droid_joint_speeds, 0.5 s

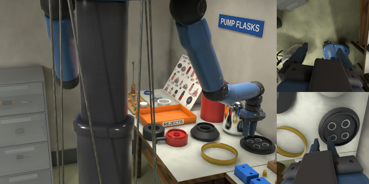R joints 38 26 59 0 -85 -68, 476 -525 72, 0 0 -100, 50 -87 -1, 27. L joints 18 23 91 0 -114 -18, 538 368 227, 0 0 -100, 0 -100 0, 94. Torso joints 738. Base. Camera -929 -258 735, 93 18 -33, 19 -98 2

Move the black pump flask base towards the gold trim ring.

[0.00, 0.04, -0.20, 0.00, 0.15, 0.00, 0.71, 0.00, 0.00, 0.00, 0.00, 0.00, 0.00, 0.00, 0.000, 0.000, 0.000, 0.000]
